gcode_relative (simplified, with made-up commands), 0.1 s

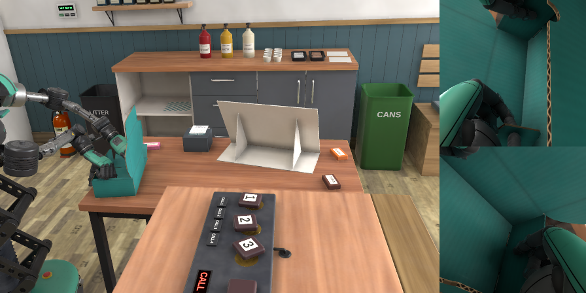R 484 -59 46, -8 -30 -95, 97 -25 0, 63, tips 16 -8 123, 16 95 127, 6 44 75, -10 39 67, -21 39 60. L 577 108 34, 47 3 -88, -41 89 -19, 0, tips 17 -34 107, 20 -48 108, 6 -45 61, -10 -43 56, -22 -42 51. Base. Camera 831 -1431 814, 7 90 -43, 99 -10 -5

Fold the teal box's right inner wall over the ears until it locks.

T1 G91 G1 X0.0 Y0.0 Z0.0 A0.0 B0.0 C0.0 S71.9
T1 M100 (thumb) -0.3 -1.0 0.0
T1 M100 (ring) -0.1 -0.4 1.1
